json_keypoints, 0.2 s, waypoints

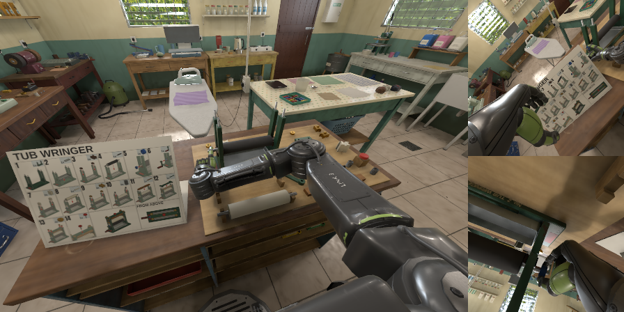R 597 -69 115, 94 -26 22, 26 11 -96, 10, tips 16 29 124, 16 64 125, 6 45 62, -10 43 56, -22 42 51. L 351 329 350, 0 0 -100, -97 25 0, 64, tips 15 -7 125, 21 -86 126, 4 -87 126, -13 -87 122, -27 -89 109. Base. Head -17 42. Camera 103 -22 534, 71 -21 -67, -29 -96 0
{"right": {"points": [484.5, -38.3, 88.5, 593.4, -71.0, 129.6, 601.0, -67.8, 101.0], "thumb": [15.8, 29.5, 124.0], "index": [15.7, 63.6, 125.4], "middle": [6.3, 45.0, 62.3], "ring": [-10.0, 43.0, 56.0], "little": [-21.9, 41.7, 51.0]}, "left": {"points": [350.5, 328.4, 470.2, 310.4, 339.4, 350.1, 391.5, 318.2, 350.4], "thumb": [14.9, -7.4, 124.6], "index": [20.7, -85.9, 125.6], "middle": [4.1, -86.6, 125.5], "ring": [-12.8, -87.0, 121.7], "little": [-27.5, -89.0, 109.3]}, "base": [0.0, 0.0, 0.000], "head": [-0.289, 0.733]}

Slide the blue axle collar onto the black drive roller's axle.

{"right": {"points": [485.6, -39.4, 90.3, 596.2, -71.5, 125.7, 601.4, -68.3, 106.6], "thumb": [17.1, 40.6, 120.9], "index": [17.2, 52.1, 122.1], "middle": [6.3, 44.8, 63.1], "ring": [-10.2, 43.2, 55.8], "little": [-21.5, 41.7, 50.9]}, "left": {"points": [350.9, 328.9, 469.9, 310.6, 339.9, 349.8, 392.1, 318.6, 350.0], "thumb": [15.0, -7.1, 124.6], "index": [20.7, -86.0, 125.6], "middle": [4.1, -86.7, 125.6], "ring": [-12.8, -87.2, 121.7], "little": [-27.5, -89.0, 109.4]}, "base": [-0.1, -0.1, 0.000]}
